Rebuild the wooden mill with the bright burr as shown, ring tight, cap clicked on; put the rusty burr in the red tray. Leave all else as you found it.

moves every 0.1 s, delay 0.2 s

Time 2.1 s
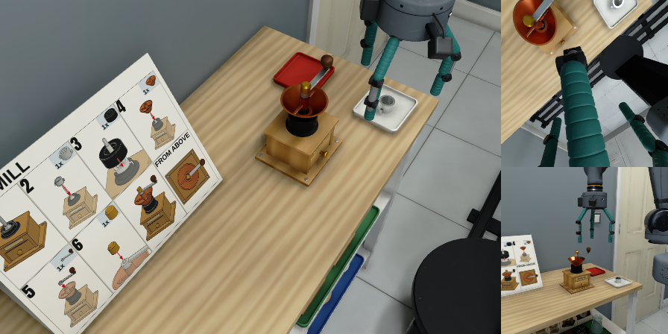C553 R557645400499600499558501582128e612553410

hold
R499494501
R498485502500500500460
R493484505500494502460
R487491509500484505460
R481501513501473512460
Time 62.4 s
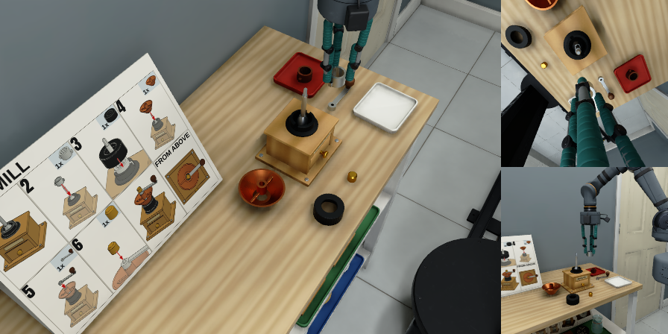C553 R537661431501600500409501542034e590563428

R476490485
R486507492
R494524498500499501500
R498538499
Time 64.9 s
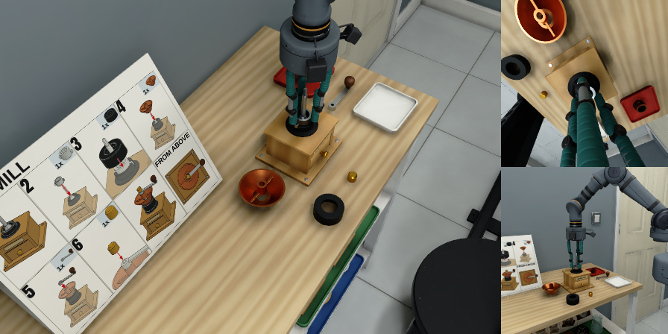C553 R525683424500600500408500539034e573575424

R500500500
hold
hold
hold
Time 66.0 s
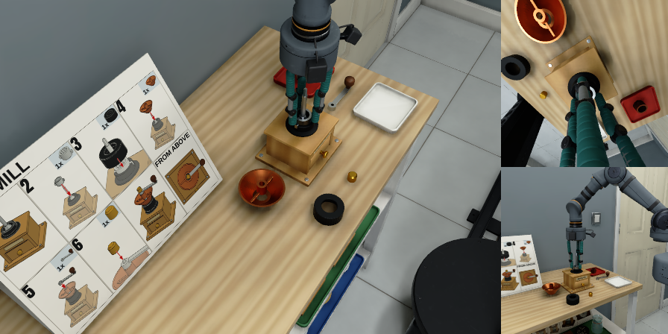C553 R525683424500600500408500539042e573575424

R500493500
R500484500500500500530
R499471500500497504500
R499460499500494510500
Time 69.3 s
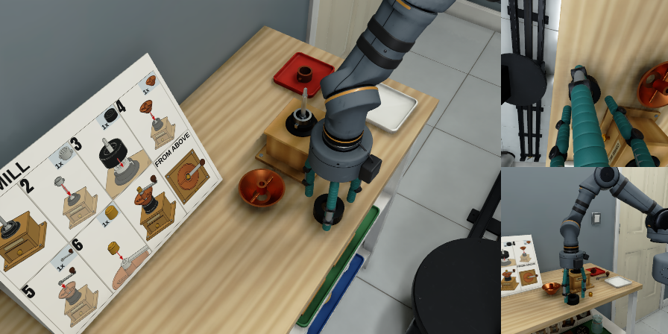C553 R537706384500600500406500467078e568584396

hold
hold
R500499500500500500470
hold
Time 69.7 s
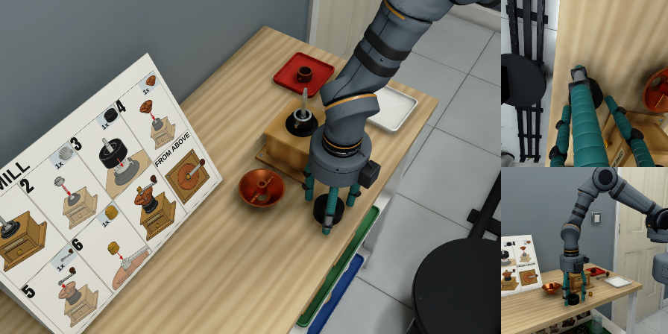C553 R537708384500600500406500467078e567585396

hold
hold
hold
hold
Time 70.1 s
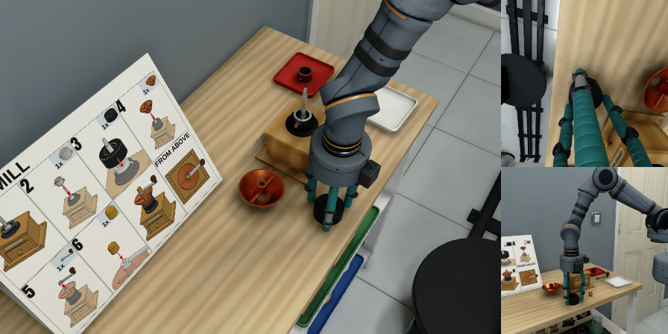C553 R537708384500600500406500467058e567585396

hold
hold
hold
hold
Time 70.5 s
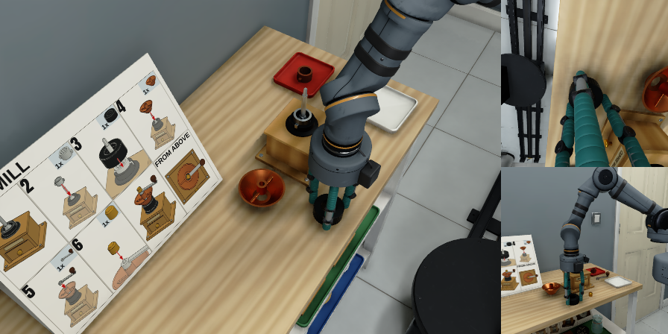C553 R537708384500600500406500467057e567585396

R500491500
R499480501
R499467503500497500500
R499457506500494500500
R497450510500492500500
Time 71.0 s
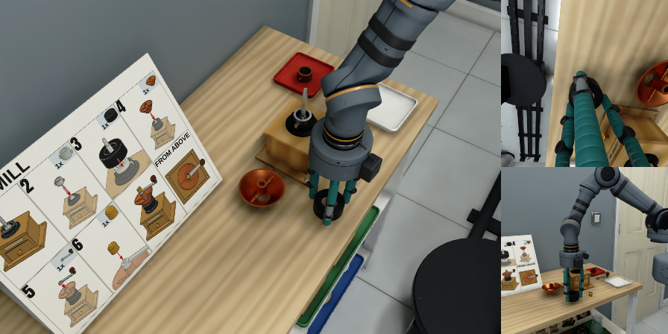C553 R537700385500600500406500465057e570580398

R495449516500491499500
R493452522500489499500
R491454528500488499500
R489458535500487499500
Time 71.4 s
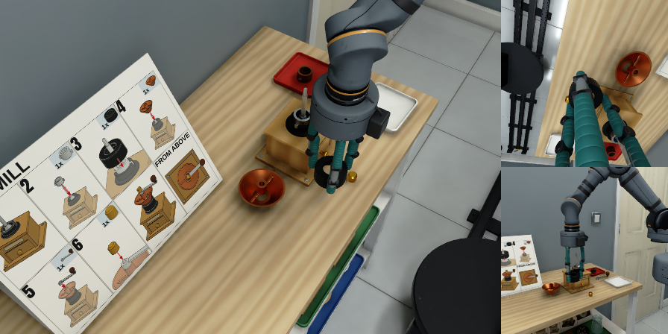C553 R535679391500600500412499452057e580569406

R487464540500487500500
R486469544500487500500
R485475546501488500500
R486482543501489500500
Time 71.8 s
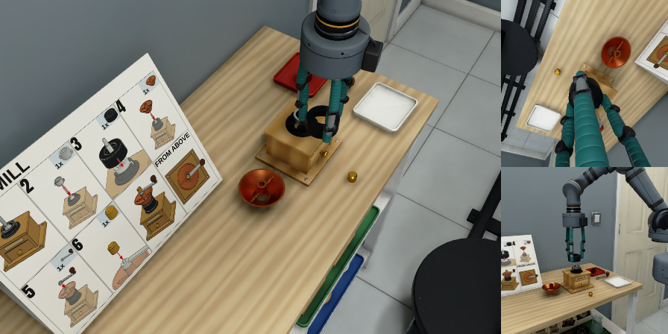C553 R530662408500600499423499436057e584565416

R489490536500491500500
R493505523500493500500
R496520512501495500500
R498534503501494500500
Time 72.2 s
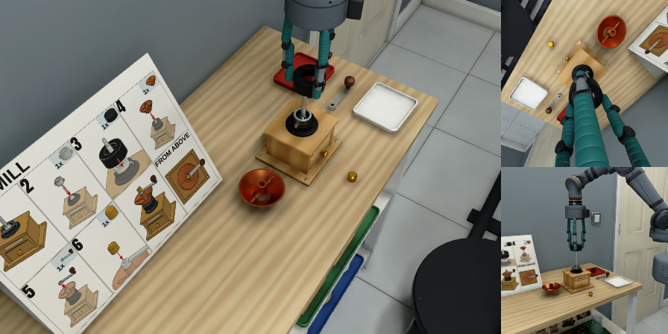C553 R526658423500600499433499426057e582567423

R500542500500493501500
R500536500500496501500
R500524500
R500515499
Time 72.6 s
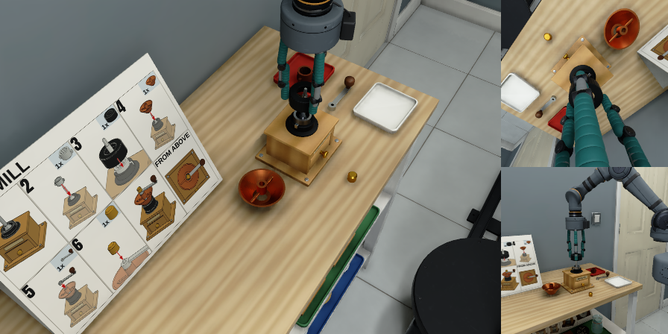C553 R525674424500600500439500421057e577572424

R501511499
hold
R500501501
hold
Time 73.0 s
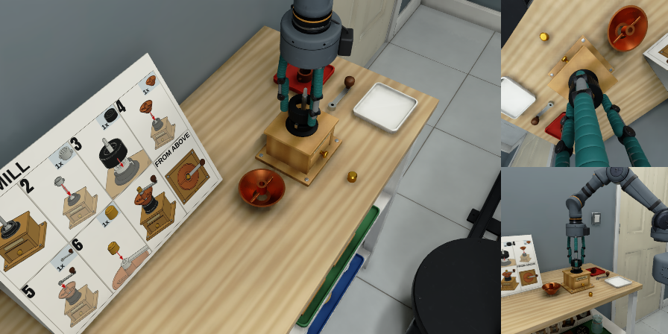C553 R526679424500600500439500421057e575574424

R500500500
hold
R500502500500499500500
R500504500
R500505500
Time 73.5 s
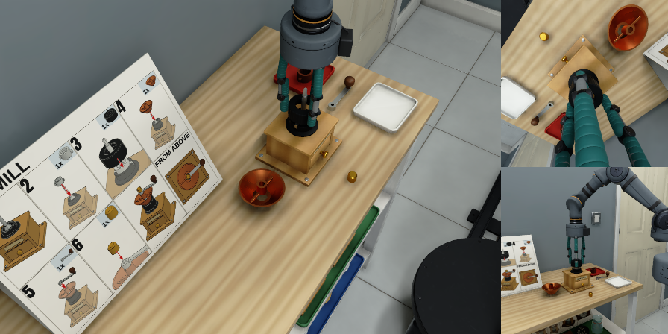C553 R525679424500600500439500421057e575574424

R500504500
R500504500
R500504500
R500505500
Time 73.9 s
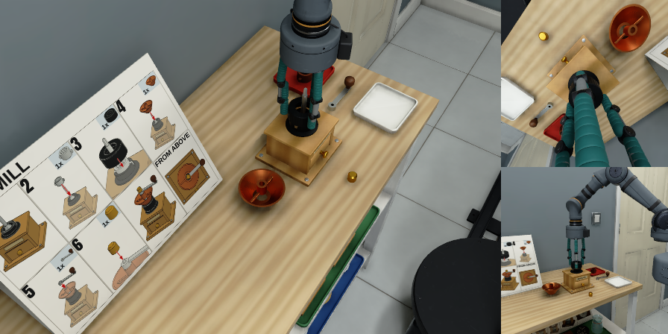C553 R525681424500600500439500421057e574575424

R500504500
R500502500
R500500500
hold
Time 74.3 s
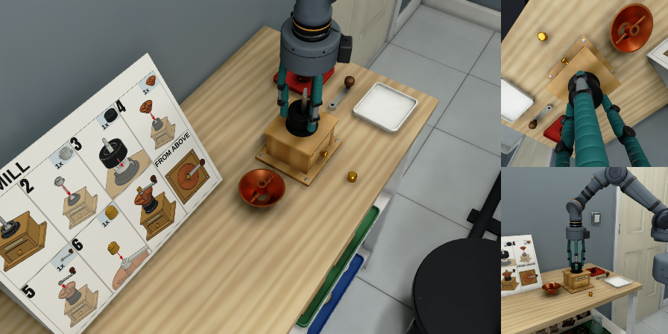C553 R526683424500600500439500421057e574576424

hold
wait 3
R500500500500512500500
R500500501500525500500
R500500501500540500500
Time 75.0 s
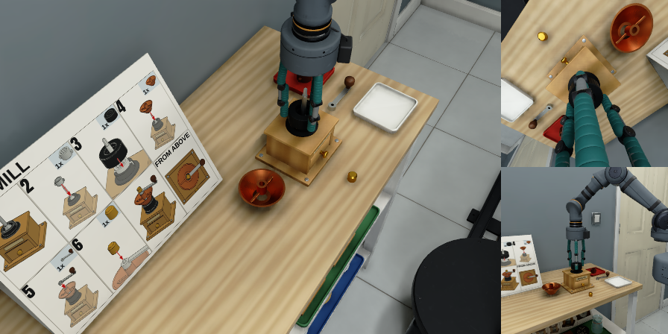C553 R526683424500600500438500422057e574575424

R500500500500551500500
R500500500500556500500
R500500500500558500500
R500500500501557500500
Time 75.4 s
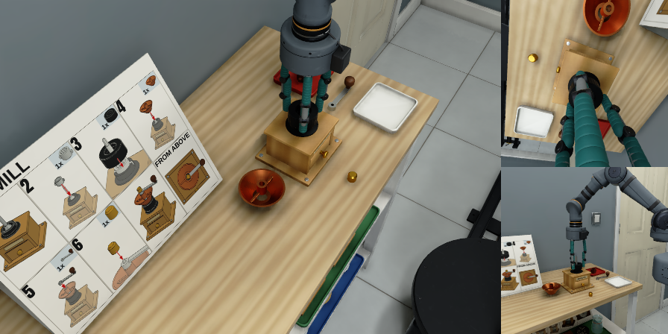C553 R526683424500600500403500475057e573575424

R500500500501556500500
R500500500501557500500
R500500500501557500500
R500500500502557500500
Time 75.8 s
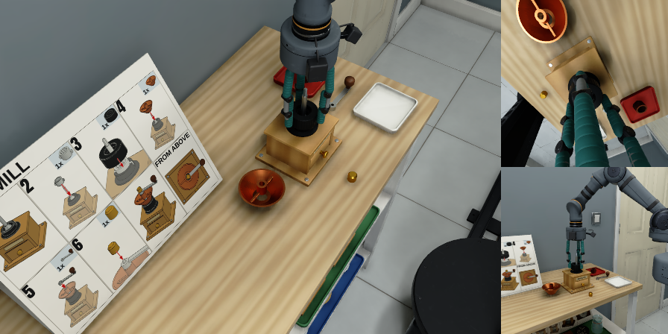C553 R526683424500600499418500557057e573574423

R500500500502557499500
R500500500502558499500
R500500500501557499500
R500500500501557500500
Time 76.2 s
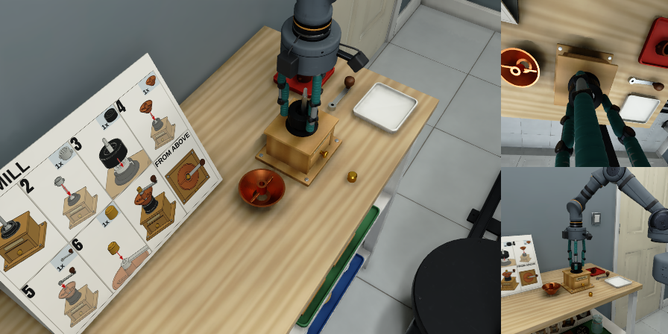C553 R526683424500600500490500599057e572573421

R500500500501557500500
R500500500501558500500
R500500500501558499500
R500500500501557499500
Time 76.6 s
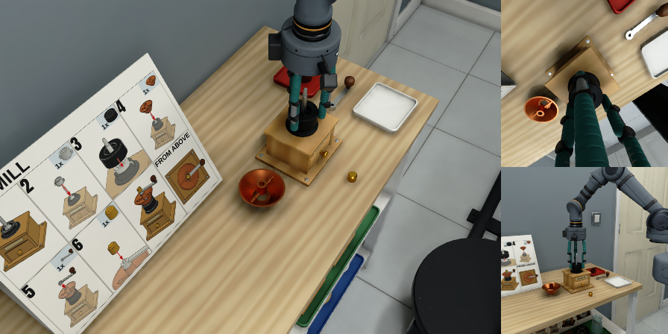C553 R526683424500600500569501573057e572573420

R500500500501557500500
R500500500501558500500
R500500500501558499500
R500500500501557499500
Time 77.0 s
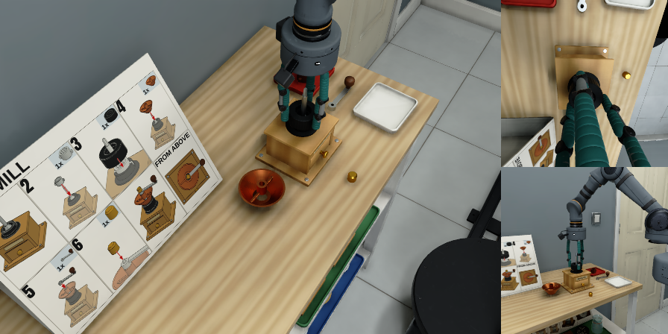C553 R526683424499600499600501495057e571572418

R500500500502557499500
R500500500502557499500
R500500500501555499500
R500500500501545499500
